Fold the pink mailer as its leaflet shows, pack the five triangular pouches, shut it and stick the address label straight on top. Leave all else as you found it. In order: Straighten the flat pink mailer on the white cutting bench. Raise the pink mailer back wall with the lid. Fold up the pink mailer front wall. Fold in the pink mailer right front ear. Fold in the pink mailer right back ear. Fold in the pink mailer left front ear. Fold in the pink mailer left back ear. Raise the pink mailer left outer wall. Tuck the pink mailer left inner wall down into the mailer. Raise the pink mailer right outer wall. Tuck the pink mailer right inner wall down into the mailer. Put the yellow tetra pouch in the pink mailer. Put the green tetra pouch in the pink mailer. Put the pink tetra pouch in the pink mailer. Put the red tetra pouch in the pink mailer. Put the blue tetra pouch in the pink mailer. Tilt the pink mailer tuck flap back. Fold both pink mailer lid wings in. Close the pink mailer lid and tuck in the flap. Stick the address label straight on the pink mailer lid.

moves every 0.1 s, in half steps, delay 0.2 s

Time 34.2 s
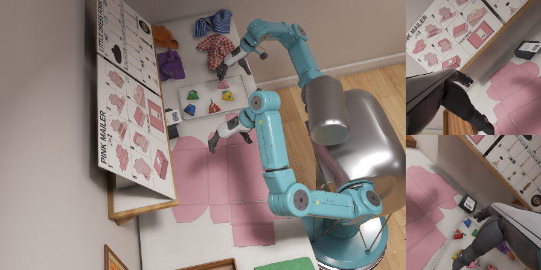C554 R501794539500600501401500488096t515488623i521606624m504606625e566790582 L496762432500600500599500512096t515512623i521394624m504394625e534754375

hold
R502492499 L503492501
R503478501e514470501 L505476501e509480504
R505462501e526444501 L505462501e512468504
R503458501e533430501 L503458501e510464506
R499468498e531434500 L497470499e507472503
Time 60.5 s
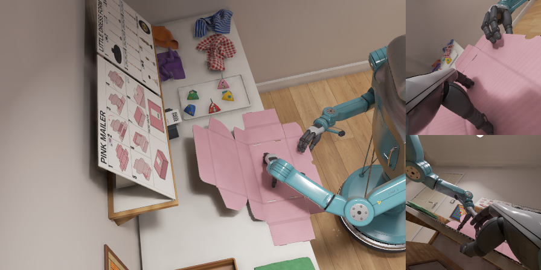C554 R568854479449544426458412476049t515514625i521579625m504579626e664860554 L531853456486599501512503401095t514510624i521400626m504400625e595817393

R487446501495490499500 Lt501495502i501500500m500499501
R478448499493492500500
R471452499496494500500t501506499
R466458497497496502500t501508499 Lt501496501
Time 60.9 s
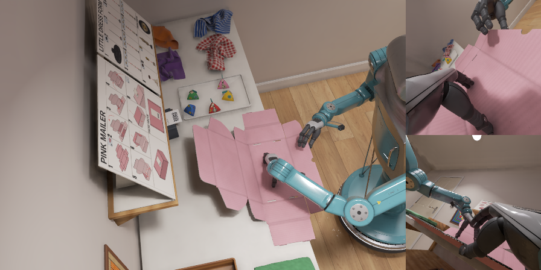C554 R568844479453542422459412477054t515510625i521579625m504579626e656859563 L531853456486599501512503401096t514510624i521399626m504400625e595817393

R459462497t500511499 Lt501497501
R453470495498498501500t500512499 Li501500500
R446476495497496502500t499513499 Lt501498501
R442486493t499514499
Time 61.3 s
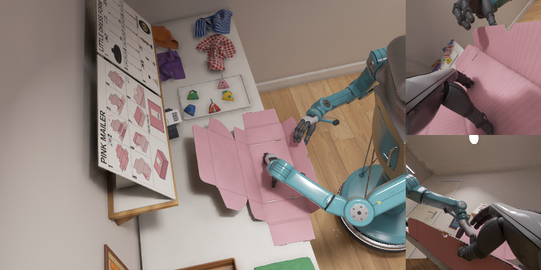C554 R562835479456539419461411478057t516507624i521579625m504579626e645859565 L531853456486599501512503401096t514510623i521399626m504400625e595817393

R440496494t499513500 Lm500498501
R442508493501500502500t498512500 Lt501496501i500501500m500499500
R442518493499500503500
R449526493499500503500t496506499 Lt501495502
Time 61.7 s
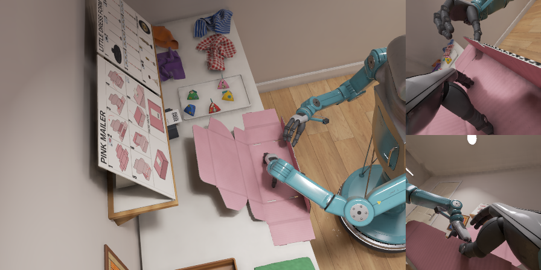C554 R551831478457537418462410479049t517515624i521579625m504579626e633859562 L531853456486599501512503401096t514511623i521399626m504400625e595817393

R456530493499500503500t495503499 Lm500499501
R464532494501500502500t495500500
R469532495501500502500t495497500 Lt501496501i501501501
R477532497501500502500t495495500 Lt501497501
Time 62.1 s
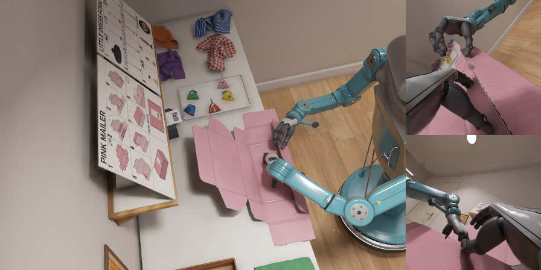C554 R541835476457536417464409479042t518522624i521579625m504579626e628860555 L531853456487599501512503401096t514510624i520398625m504399625e595817393

R480532498t494493501e498502485
R481534495t491489501e496502489 L501534497495500496500i501500500
R481534495503502501500t490486502
Rt487482502 Lt502497501
